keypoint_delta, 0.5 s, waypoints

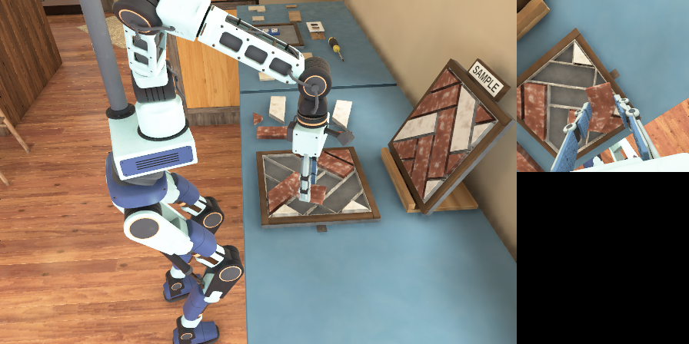R 101 660 749, 0 100 -1, -32 -1 -95, 51. Base. Camera 1609, -2 63 77, 100 3 0

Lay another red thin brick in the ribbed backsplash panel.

R436510619514500482482500522 B500500500
